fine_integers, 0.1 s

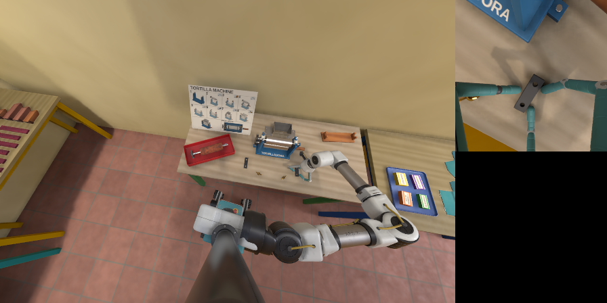R 453 -375 -21, -1 4 -100, 18 -98 -4, 43, tips 0 -28 167, 24 14 167, -24 14 167. Base. Camera 82 5 1018, 35 11 -93, 28 -96 -1
45294,-37529,-2073,-30935,-2755,31,4257,0,-2814,16725,2351,1392,16693,-2399,1363,16714,0,0,0

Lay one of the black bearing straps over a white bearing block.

45295,-37515,-2107,-30931,-2755,19,3746,0,-2414,16725,2051,1242,16693,-2100,1211,16708,12,-14,3
